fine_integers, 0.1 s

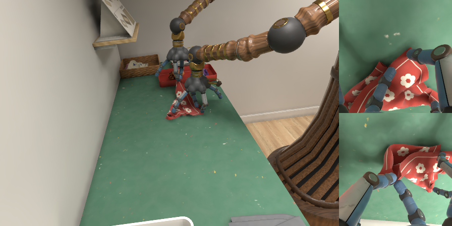R 781 -277 125, 6 13 -99, 41 90 14, 0, tips 0 -10 179, 141 0 160, -1 9 176, -140 0 160. L 706 -112 26, 1 -3 -100, -31 95 -4, 37, tips 0 45 179, 139 0 161, 0 -12 179, -140 0 160. Base. Camera 867 926 644, 0 -85 -52, -99 7 -10
78074,-27679,12549,6549,30348,2150,0,0,-1028,17880,14059,27,16032,-58,864,17619,-14023,23,16049,70605,-11185,2644,-4937,30969,-545,3748,0,4472,17889,13946,21,16081,-6,-1235,17904,-14041,-8,16035,0,0,0

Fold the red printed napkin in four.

78073,-27658,12557,6548,30346,2137,49,0,-552,17633,14054,27,16039,-43,-67,17055,-13951,24,16037,70767,-11381,2516,-4957,30954,-549,3731,0,4480,17888,14005,21,16028,-7,-1226,17905,-13986,-8,16003,6,14,2
